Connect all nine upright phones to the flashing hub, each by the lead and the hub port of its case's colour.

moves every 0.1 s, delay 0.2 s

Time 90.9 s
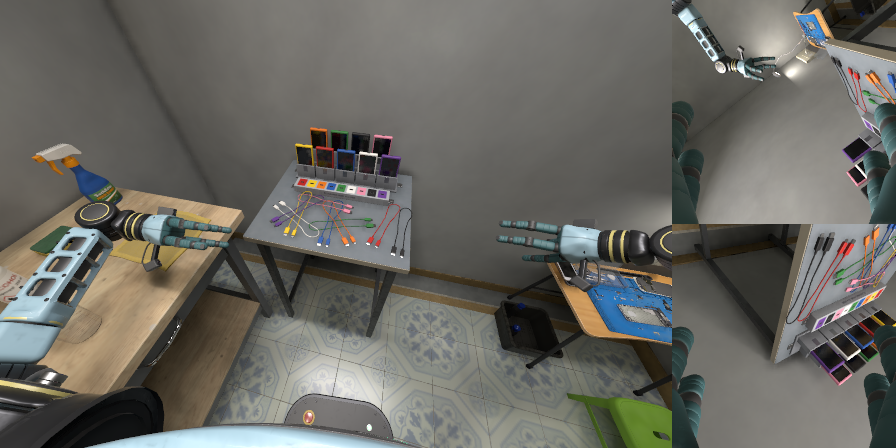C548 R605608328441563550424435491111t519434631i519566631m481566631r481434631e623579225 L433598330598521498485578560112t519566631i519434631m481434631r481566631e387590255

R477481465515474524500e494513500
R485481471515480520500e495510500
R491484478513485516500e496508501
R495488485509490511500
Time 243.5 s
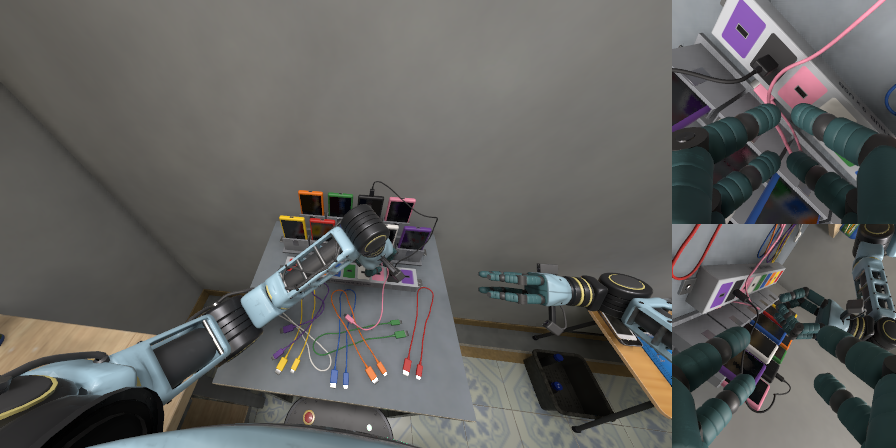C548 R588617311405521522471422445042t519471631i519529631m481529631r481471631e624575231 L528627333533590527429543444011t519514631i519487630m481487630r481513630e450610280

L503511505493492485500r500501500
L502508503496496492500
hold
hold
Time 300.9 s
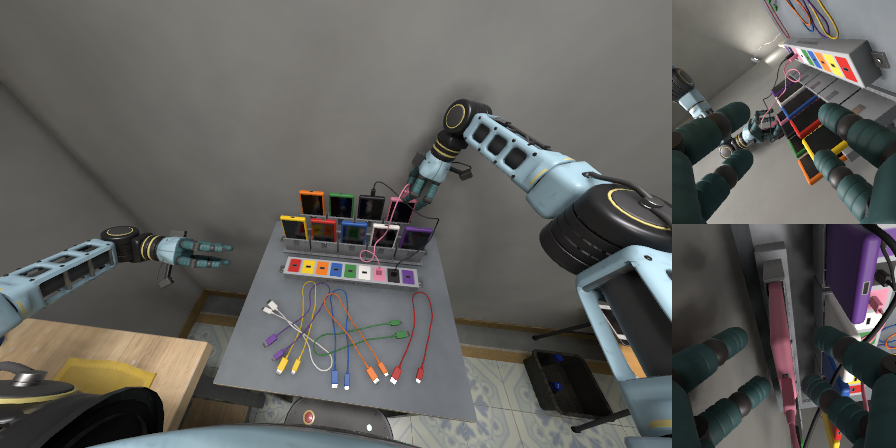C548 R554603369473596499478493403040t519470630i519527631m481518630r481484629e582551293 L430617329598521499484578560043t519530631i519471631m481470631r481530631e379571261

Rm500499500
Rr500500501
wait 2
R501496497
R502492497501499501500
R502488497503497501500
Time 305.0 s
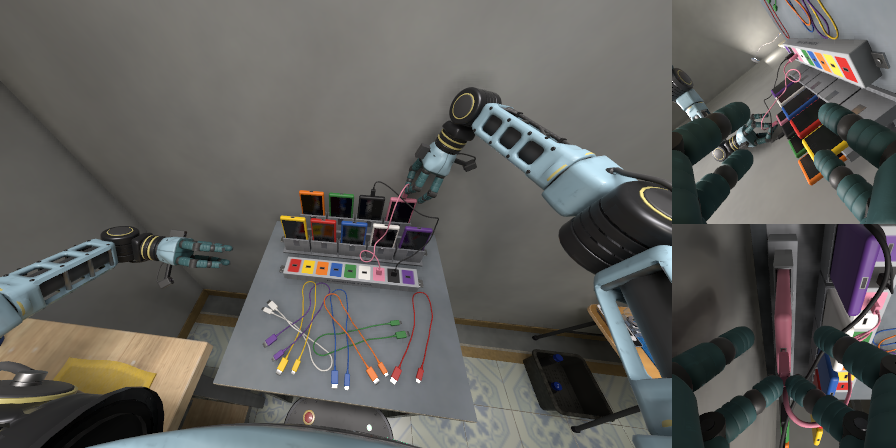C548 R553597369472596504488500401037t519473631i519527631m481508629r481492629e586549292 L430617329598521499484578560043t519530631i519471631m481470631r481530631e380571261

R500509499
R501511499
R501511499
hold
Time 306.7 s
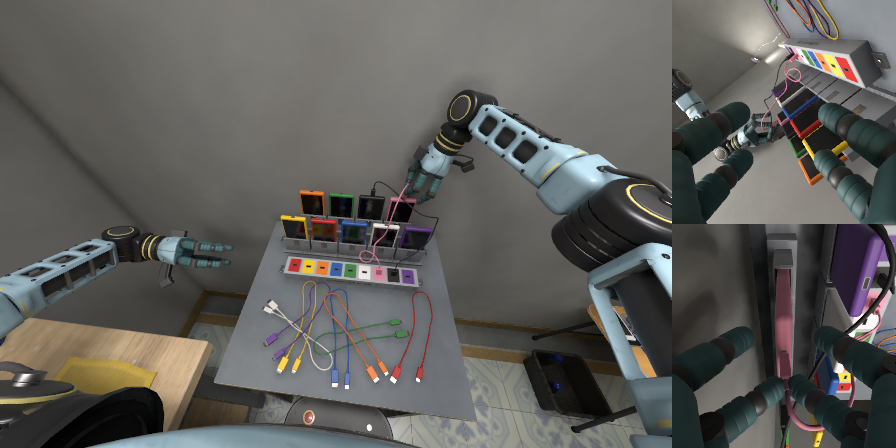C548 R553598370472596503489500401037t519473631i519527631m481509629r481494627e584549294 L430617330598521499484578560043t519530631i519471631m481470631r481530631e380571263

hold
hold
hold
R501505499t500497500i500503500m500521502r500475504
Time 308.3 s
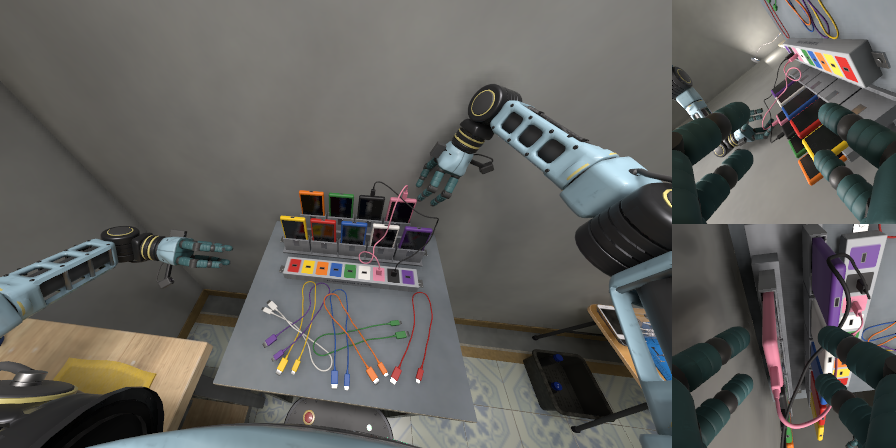C548 R562595362468595495473486405043t519471631i519530631m481530631r481470631e592549289 L430617329598521499484578560043t519530631i519471631m481470631r481530631e379571261

R492522440469530503500e530512481
R489526437468530501500
R486529435467529499500
R484531434467527497500
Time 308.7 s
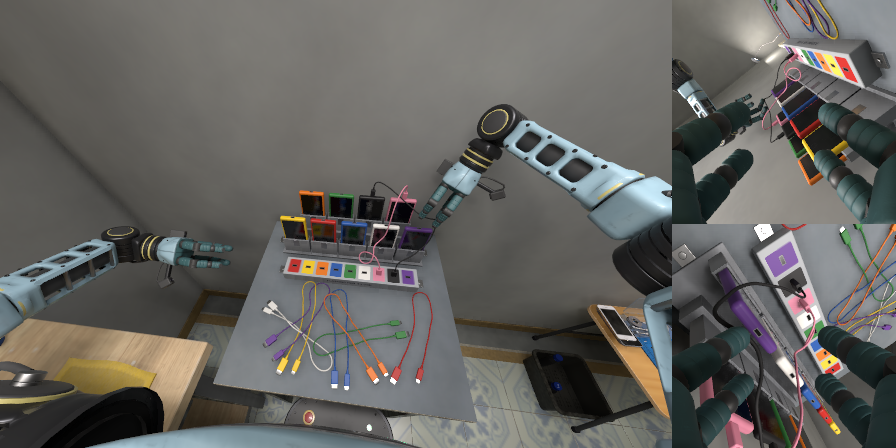C548 R559601343460588477444456430043t519471631i519530631m481530631r481470631e603553282 L430617329598521499484578560043t519530631i519471631m481470631r481530631e379571261

R483533435467525496500
R482533436468524495500e517516480
R482534436467523494500e513516483
R481535436466522492500e510515485
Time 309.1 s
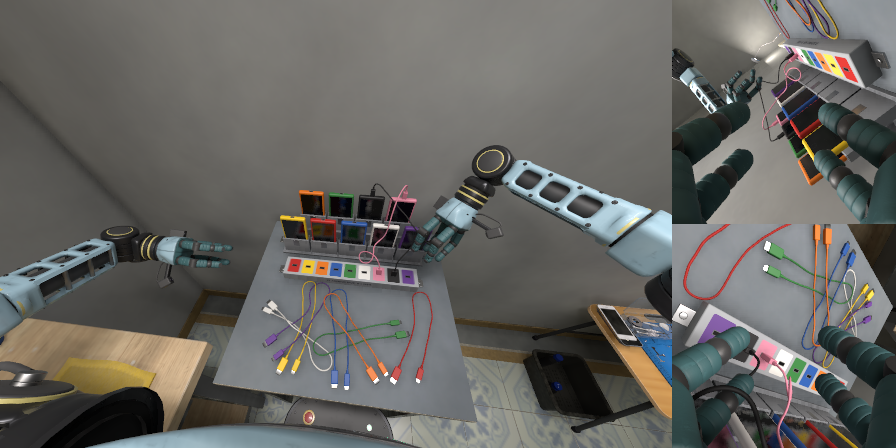C548 R554611322453579459426440469043t519471631i519530631m481530631r481470631e610559274 L430617329598521499484578560043t519530631i519471631m481470631r481530631e379571261

R481536437465521490500e507517487
R481537438464520488500e503519491
R482538438463519487500r500497500e501519493
R483539438462519485500r500489502
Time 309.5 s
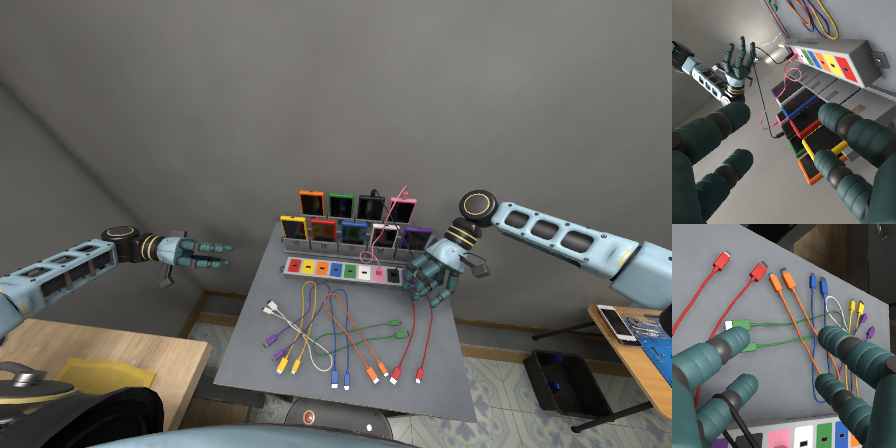C548 R547622302449565444417445511043t519471631i519530631m481530631r481480629e614564270 L430617329598521499484578560043t519530631i519471631m481470631r481530631e380571261

R484537440462518484500r500486502
R484533451462516482500r500495501
R485532461464513482500r500499500
R487531473472509485500
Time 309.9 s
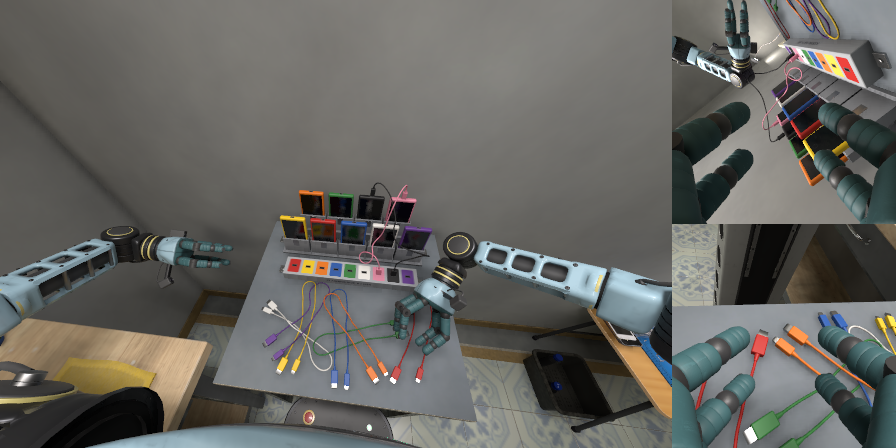C548 R541634284446547430416474547043t519471631i519530631m481530631r481470631e611571270 L429616330598521499484578560043t519530631i519471631m481470631r481530631e379571262

R491528481481505490500
R496519488
R499510493497501498500
hold
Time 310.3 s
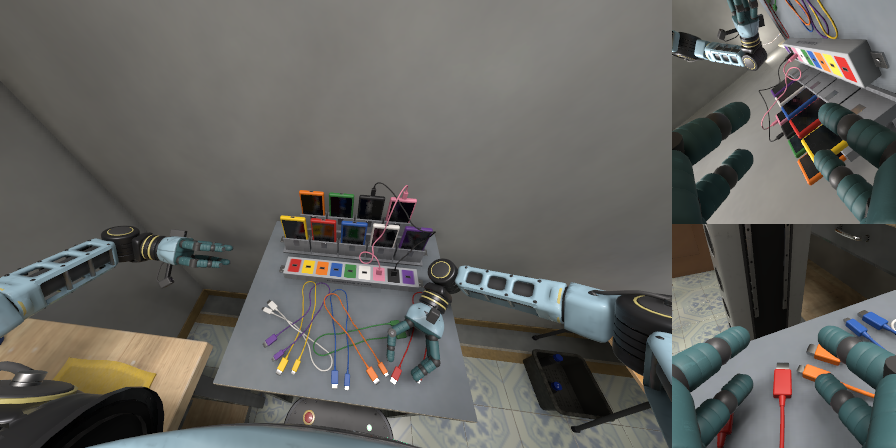C548 R538643275446534423418500557043t519471631i519530631m481530631r481470631e607578271 L430617330598521499484578560043t519530631i519471631m481470631r481530631e380571261

hold
hold
hold
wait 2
R501500500
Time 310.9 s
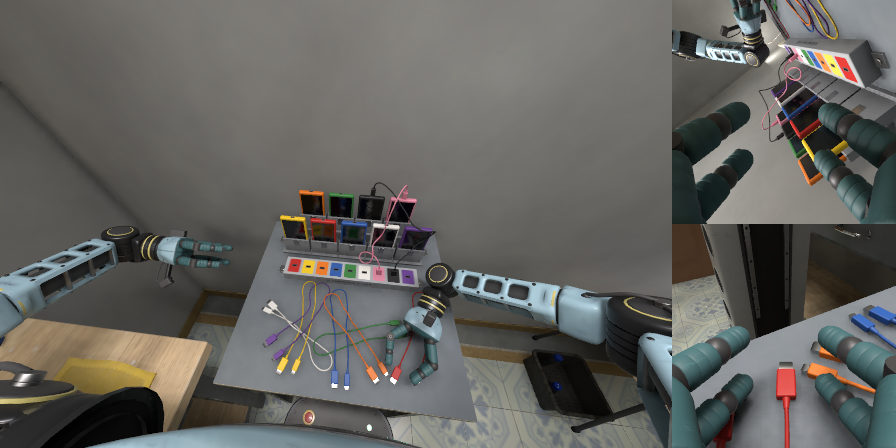C548 R537644275446534423418500558043t519471631i519530631m481530631r481470631e607579271 L430617330598521499484578560043t519530631i519471631m481470631r481530631e380571262

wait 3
Rt500506500i500494500m500494500r500506500
Rt500504499i500494499m500494499r500506499
Rt500518494i500473491m500473491r500527491
Rt500505500i500495500m500495500r500505500
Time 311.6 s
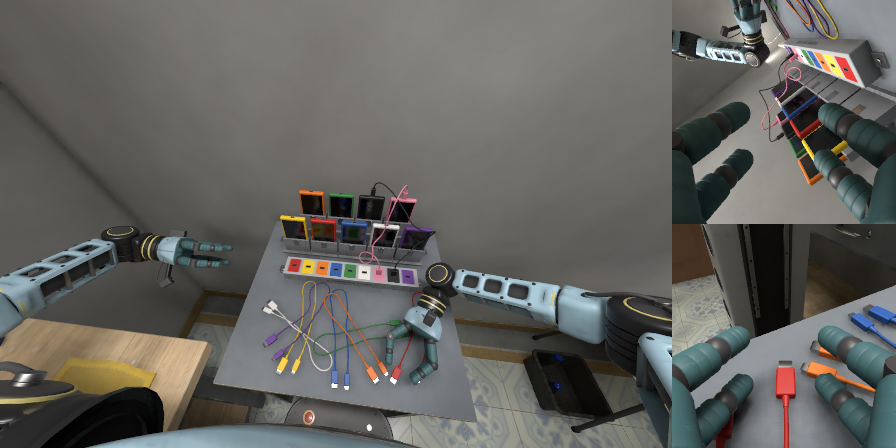C548 R537644275446534423418500558038t519473631i519528631m481528631r481472631e607579271 L430617330598521499484578560043t519530631i519471631m481470631r481530631e379571262

Ri500497501m500498501r500502501
Rt500497502i500502502m500503502r500497502
Rt500516494i500475489m500475489r500525489
Rt500502500i500501501m500500501r500500501
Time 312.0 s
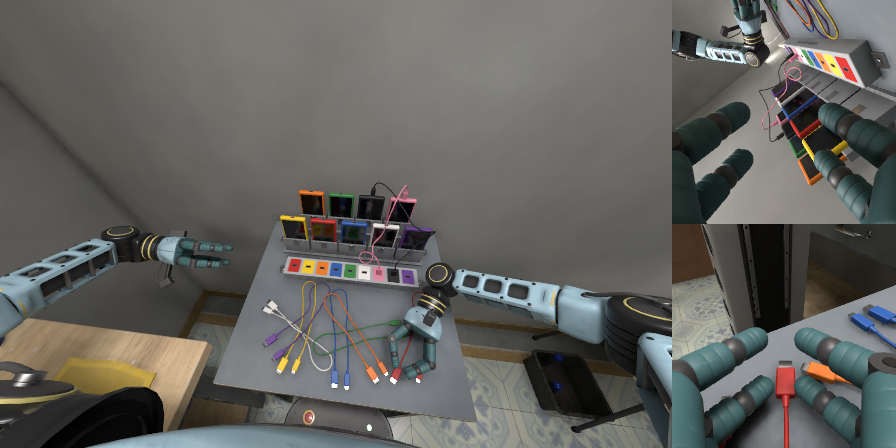C548 R537644275446534423418500558021t519480630i519517630m481518630r481482630e607579271 L430617330598521499484578560043t519530631i519471631m481470631r481530631e380571262

Rt500512496i500483493m500483493r500517493
Rt500492504i500514506m500512505r500488505
Ri500511503
Rt500492503i500513504
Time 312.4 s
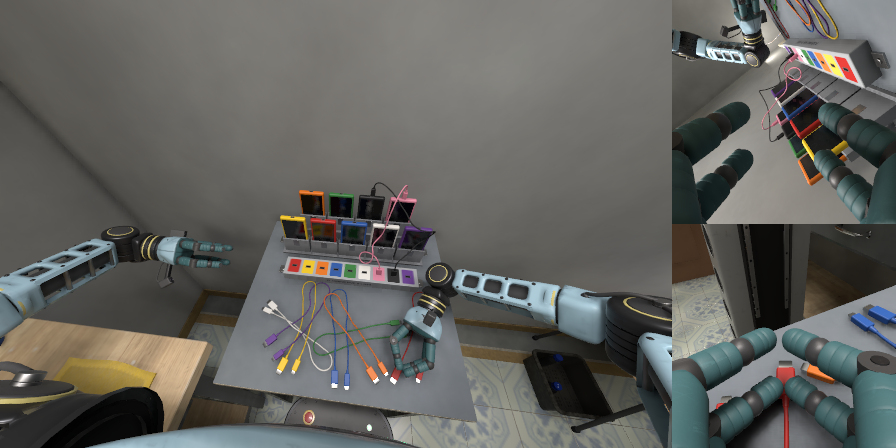C548 R537644275446534423418500558000t519489628i519505627m481507627r481493627e607579271 L430617330598521499484578560043t519530631i519471631m481470631r481530631e380571262

hold
hold
Rr500499500
hold
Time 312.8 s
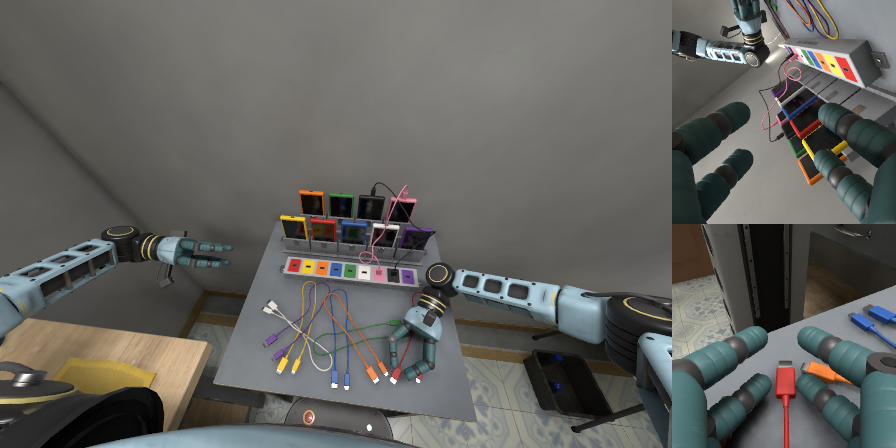C548 R537644275446534423418500558020t519482631i519518631m481518631r481482631e607579271 L430617330598521499484578560043t519530631i519471631m481470631r481530631e380571262

hold
R500500498
R498501497
R497503495
R498504496
R499505496e497501502
R500505498500501500500e497501503
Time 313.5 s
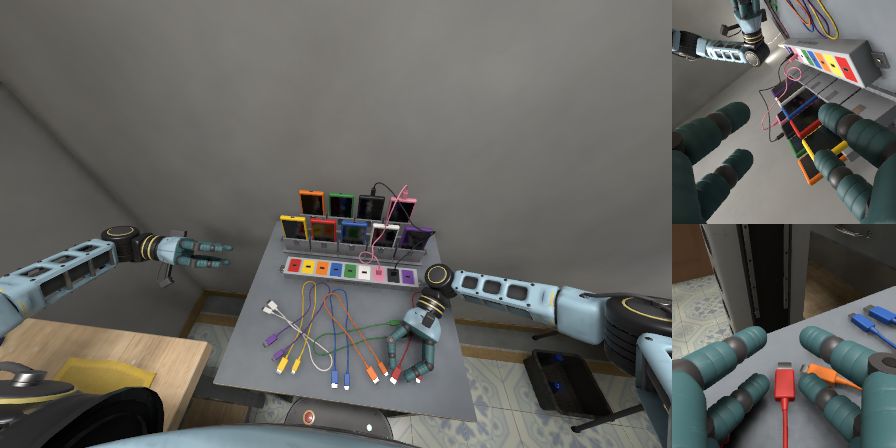C548 R537645274446534423418500557020t519482631i519518631m481518631r481482631e606579271 L430617330598521499484578560043t519530631i519471631m481470631r481530631e380571262

R500506499
R500505499
R500504499
R501503499
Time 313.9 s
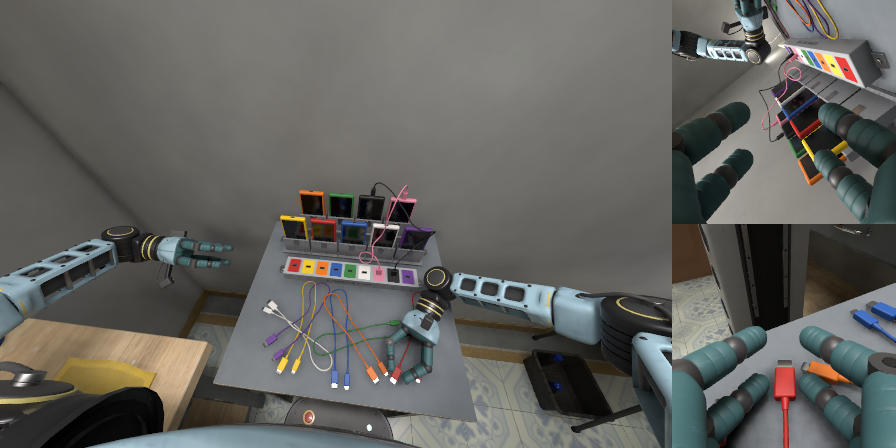C548 R536647274445534423419500558020t519482631i519518631m481518631r481482631e606580272 L430617330598521499484578560043t519530631i519471631m481470631r481530631e380571262

R501503499
hold
R501500499
hold
hold
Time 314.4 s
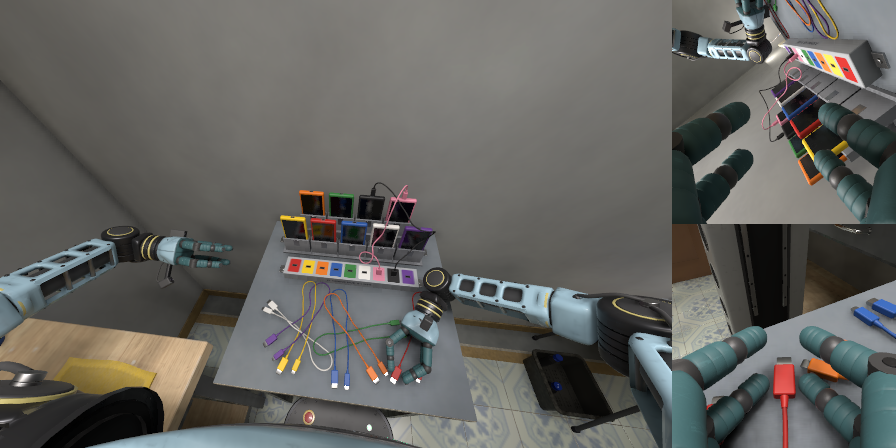C548 R536648274445534424419500558020t519482631i519518631m481518631r481482631e605580272 L430617330598521499484578560043t519530631i519471631m481470631r481530631e380571262

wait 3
Rt500503500i500498501r500512499
Rm500484497r500514498
hold
Rr500511497
Rr500516494
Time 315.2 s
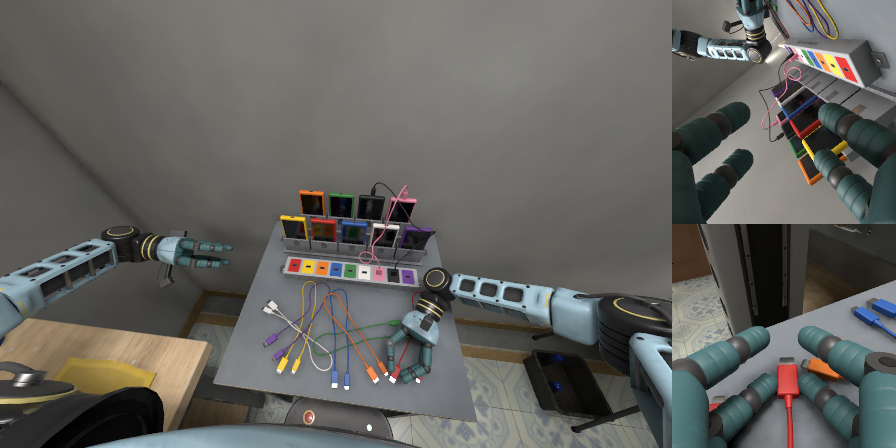C548 R536648274445534424419500558016t519484631i519516631m481515632r481488631e605580272 L430617330598521499484578560043t519530631i519471631m481470631r481530631e380571262

Rr500517493
Rr500517494
Rr500516494
hold
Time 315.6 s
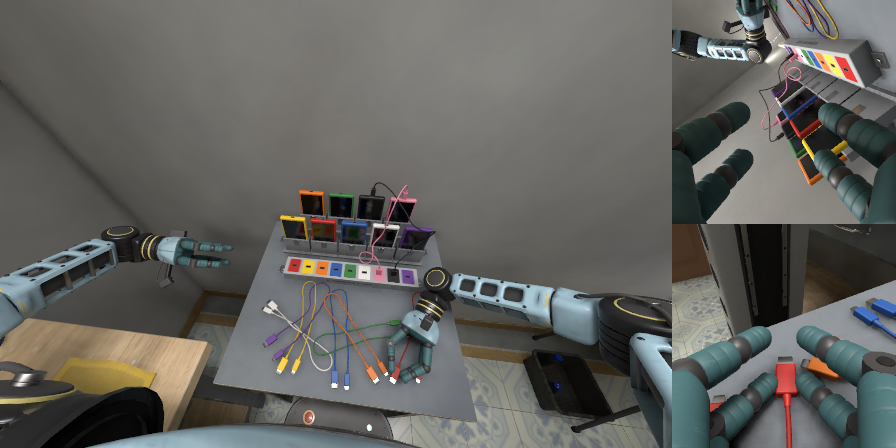C548 R536648274445534424419500558015t519485631i519516632m481515633r481488632e605580272 L430617330598521499484578560043t519530631i519471631m481470631r481530631e379571262

hold
R500486499
R498473500503500499500
R490461505515499497500
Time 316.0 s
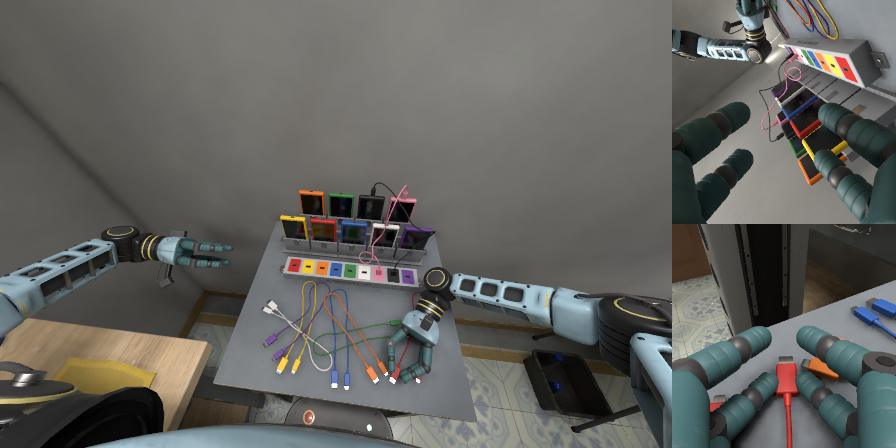C548 R536647274445534424419500558015t519485631i519516632m481516633r481489632e606580271 L430617330598521499484578560043t519530631i519471631m481470631r481530631e380571262

R481460510527499495500
R468464520536498493500e508463507
R457470529539497492500e494467519
R450477536538496491500e478470532
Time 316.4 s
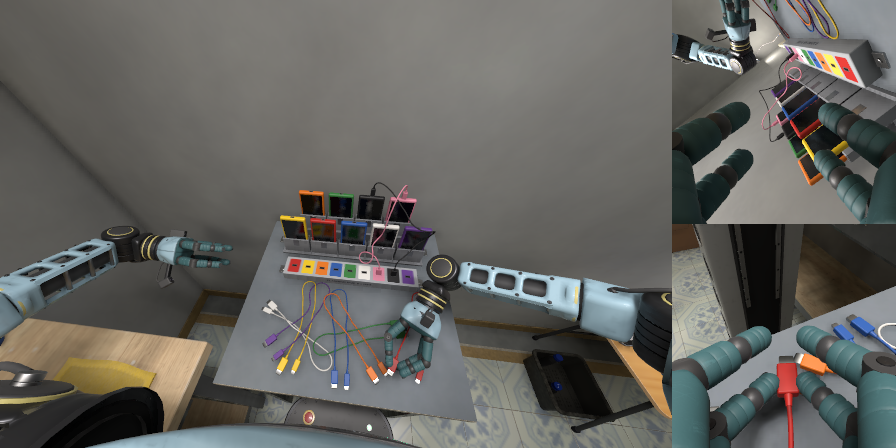C548 R531635278449555434418491556015t519485631i519516632m481516633r481489632e611570271 L430617330598521499484578560043t519530631i519471631m481470631r481530631e379571262

R447483540536495491500e467472538
R446488542533495490500
R445491543531495490500
R445493543530494489500
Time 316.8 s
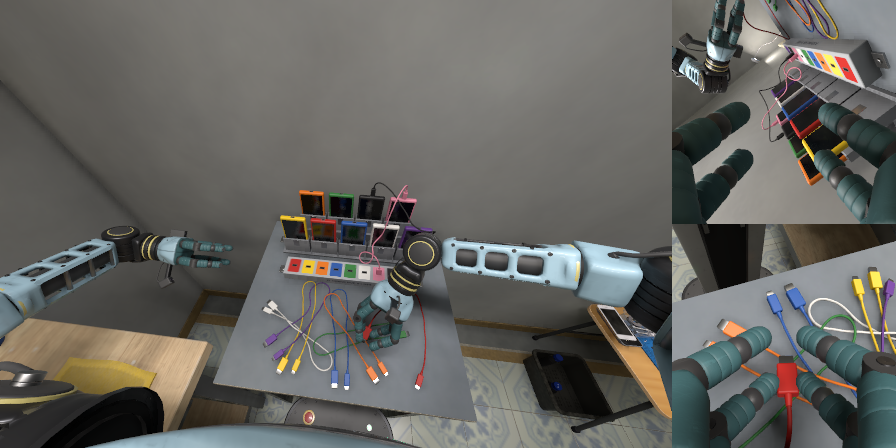C548 R514629291460583461413479544015t519485631i519516632m481516633r481489632e602560282 L430617330598521499484578560043t519530631i519471631m481470631r481530631e380571262

R446495544529494488500
R446498545529494488500e428478527
R446500546528494487500e424481520
R447502546528493486500e417485513
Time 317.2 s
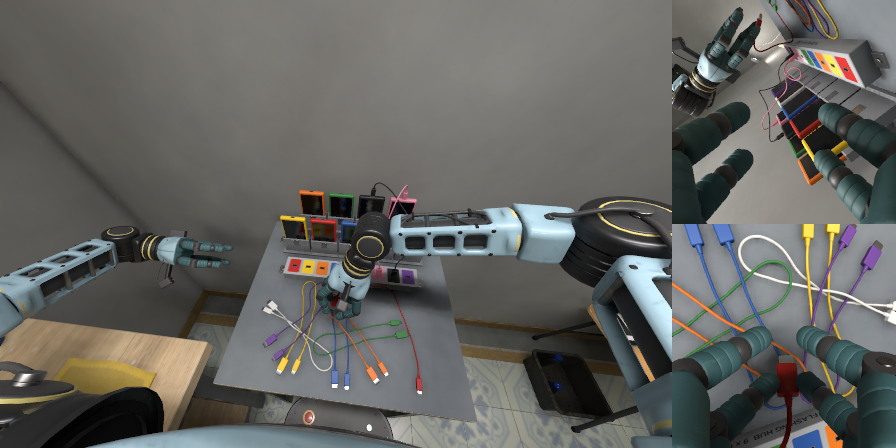C548 R496628307474596488407479530015t519485631i519516632m481516633r481489632e581553294 L430617330598521499484578560043t519530631i519471631m481470631r481530631e380571261

R448505546528493484500e416491504
R450511546528493483500
R453515545527493483500e417519488 Le501503500
R464519537520495487500e437532486
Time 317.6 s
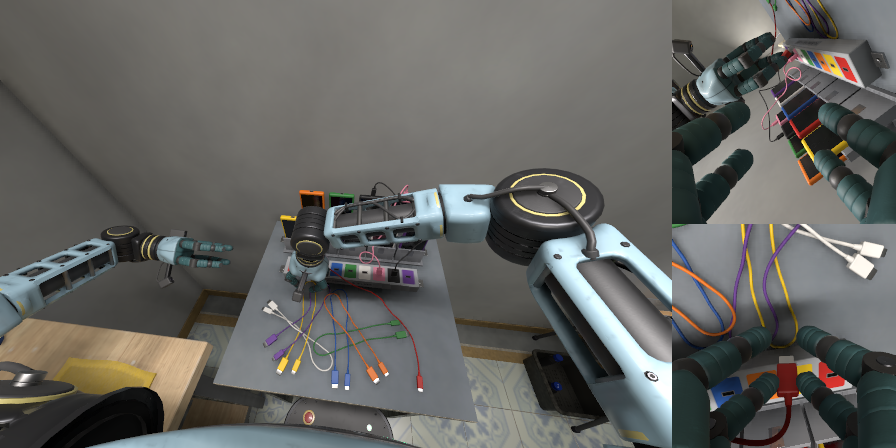C548 R479629323491598517402489517015t519485631i519516632m481516633r481489632e554548297 L430616330598521499484578560043t519530631i519471631m481470631r481530631e380570261

R478521526e462534487
R492517514e481526492
R499510506
hold
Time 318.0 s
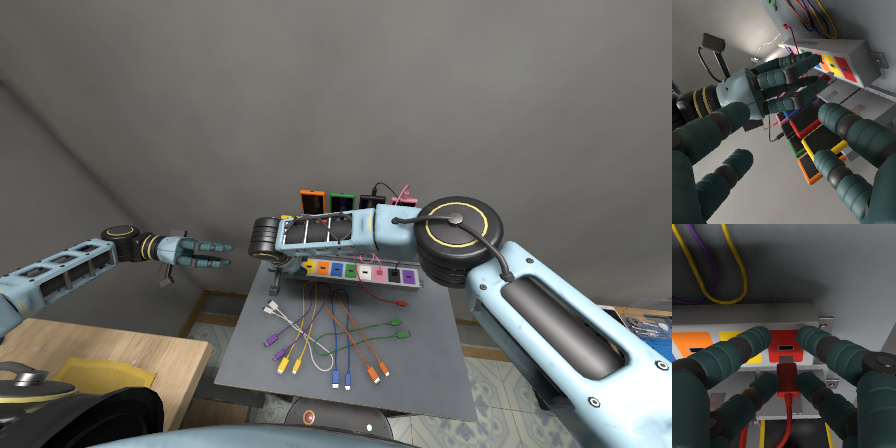C548 R470636334501594533401497511015t519485631i519516632m481516633r481489632e538559293 L430617330598521499484578560043t519530631i519471631m481470631r481530631e380571261

hold
hold
hold
R502501499501500500500
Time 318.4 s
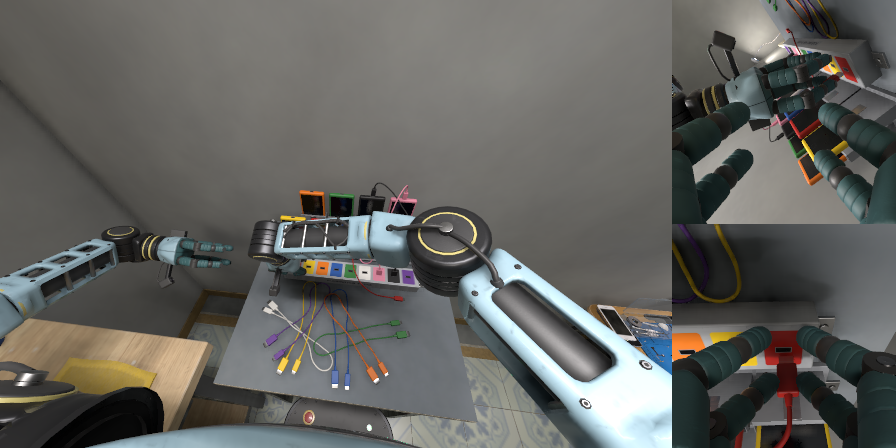C548 R469637335501594533401497511015t519485631i519516632m481516633r481489632e537560292 L430617330598521499484578560043t519530631i519471631m481470631r481530631e380571261

R503502499502500501500
R503504498e504508500
R502504498502500501500e502511500
R501505499
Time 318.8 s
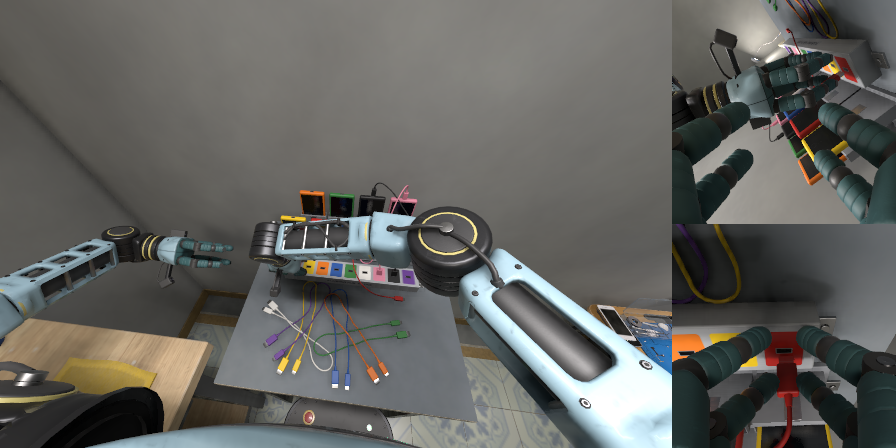C548 R470638335501594535401497511015t519485631i519516632m481516633r481489632e538560293 L430617330598521499484578560043t519530631i519471631m481470631r481530631e380571261

R501504499
R501504499
R501504499
R501504499
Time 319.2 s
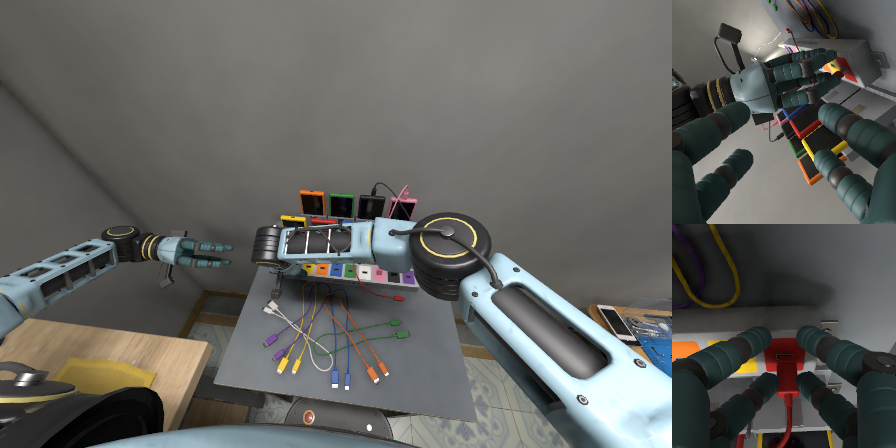C548 R470640335500593536401496511015t519485631i519516632m481516633r481489632e539563292 L430617330598521499484578560043t519530631i519471631m481470631r481530631e380571261

R501504499
R501505500
R501506500
hold
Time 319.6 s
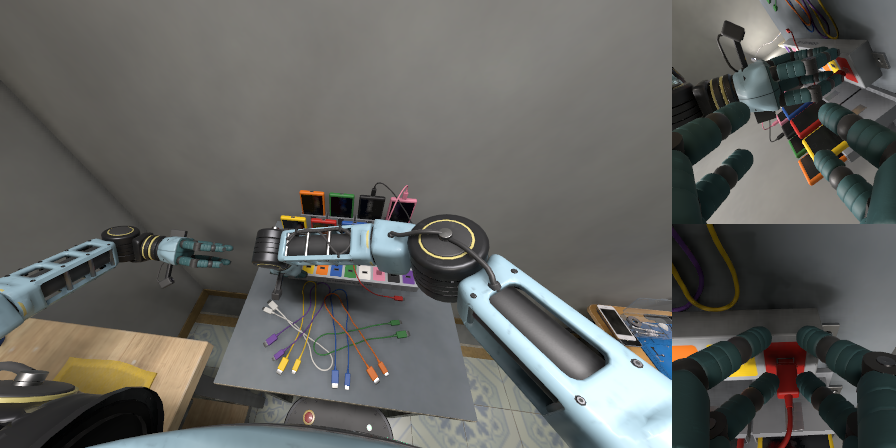C548 R470641335500593536401496511015t519485631i519516632m481516633r481489632e538564293 L430617330598521499484578560043t519530631i519471631m481470631r481530631e380571262

hold
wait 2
R501504499498501502500
R501504499497501504500
R502505499
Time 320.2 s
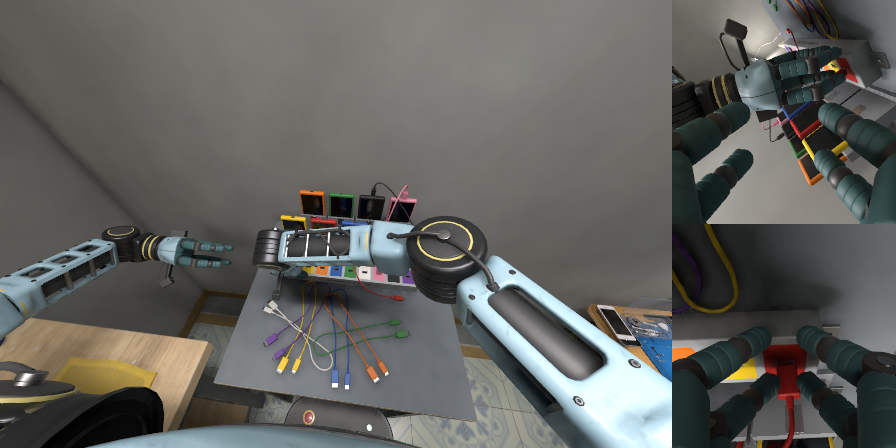C548 R470641335500593537401496511015t519485631i519516632m481516633r481490632e538564293 L430617330598521499484578560043t519530631i519471631m481470631r481530631e380571262

R502506500
R501507500499500501500
R501508500
hold
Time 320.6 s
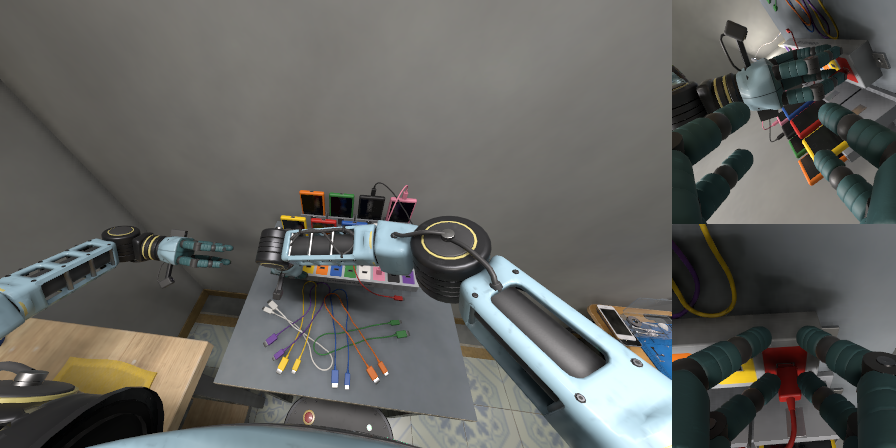C548 R470642335498594535401493512015t519485631i519516632m481517633r481490631e539565293 L430617330598521499484578560043t519530631i519471631m481470631r481530631e380572262

hold
hold
hold
R500501499m500489497r500511496
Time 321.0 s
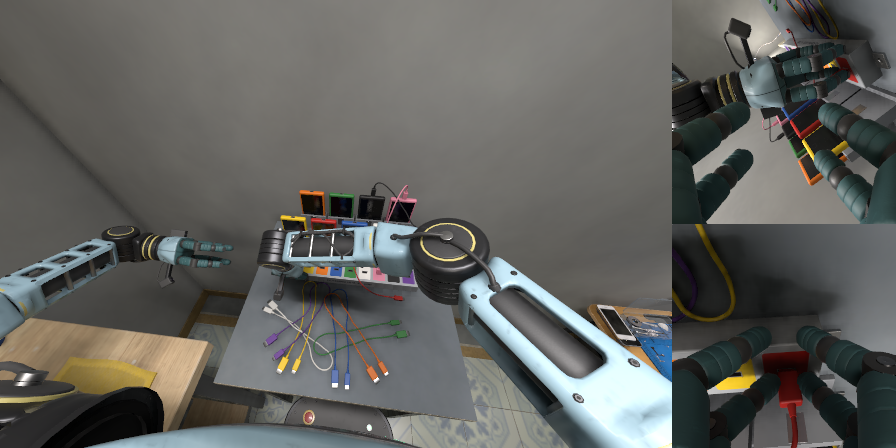C548 R470643335497594535401493512015t519485631i519516632m481517633r481490631e539565293 L430617330598521499484578560043t519530631i519471631m481470631r481530631e380571262

R499500498m500496499r500504499
Rt500499500i500501500m500501500r500499500
R499499498500499500500t500496500i500504500m500503500r500497500
R499495498500499498500t500497500m500504499r500497499
R499490499500499496500
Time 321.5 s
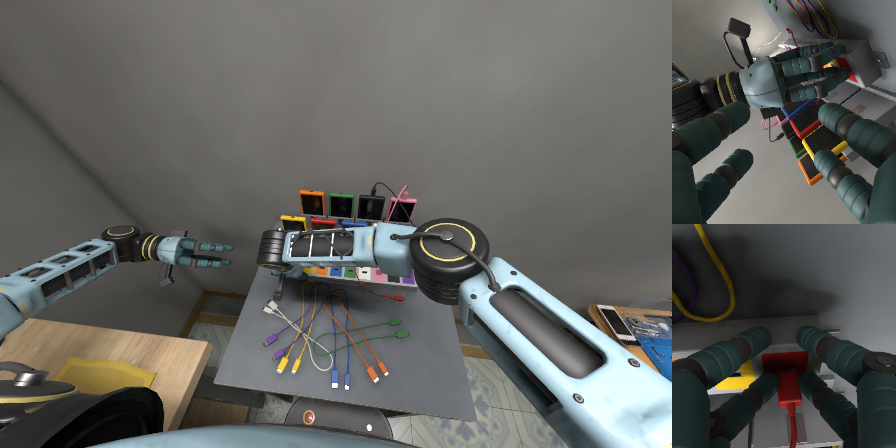C548 R470643335498594535401493512016t519484631i519516632m481518633r481488632e539565292 L430617330598521499484578560043t519530631i519471631m481470631r481530631e380571261

R499487500500500495500r500499499
R499487501500500495500
R500491500500500496500m500501500
hold
